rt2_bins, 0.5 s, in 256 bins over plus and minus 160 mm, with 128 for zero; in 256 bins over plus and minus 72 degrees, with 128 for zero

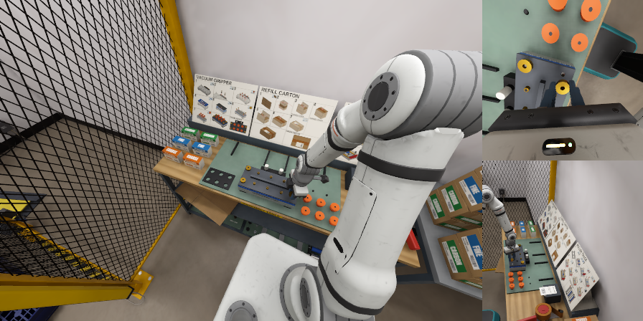R 393 129 904, 0 0 -100, -89 -45 0, 25. Base. Camera -9 184 1574, 55 28 -79, 46 -89 0

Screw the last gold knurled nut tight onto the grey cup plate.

0 128 126 127 129 128 132 252 128 128 128
